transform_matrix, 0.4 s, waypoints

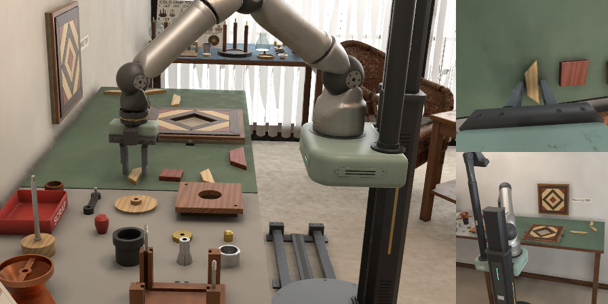R 578 302 22, 0 0 -100, -100 9 0, 35. Base. Camera 370 1724 569, -1 -94 -33, -100 0 3
matrix: -0.090 -0.996 -0.002 0.578 -0.996 0.090 -0.002 0.302 0.002 0.002 -1.000 0.022; gripper: 0.035
base: 0.000 0.000 0.000

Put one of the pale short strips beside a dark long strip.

gripper: 0.000
